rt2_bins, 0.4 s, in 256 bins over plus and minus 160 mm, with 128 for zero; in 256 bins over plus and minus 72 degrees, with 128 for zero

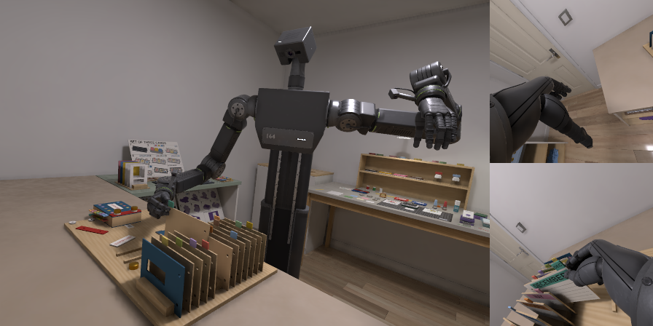R 457 -278 151, 41 89 -18, 91 -42 -1, 0, tips 12 37 103, 19 45 105, 5 46 104, -8 34 50, -18 34 45. L 396 361 419, 0 0 -100, -100 0 0, 81, tips 13 10 103, 18 -89 104, 3 -90 105, -11 -90 102, -24 -88 86. Base. Camera 1102 124 400, -96 -27 -12, -29 95 10

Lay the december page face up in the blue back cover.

0 96 71 142 134 141 128 255 128 128 128 128 128 128 128 128 128 128 129 125 128 129 127 128 128 128 128 128 128 0 128 128 128 128 128 128 128 128 128 128 128 128 128 128 128 128 128 128
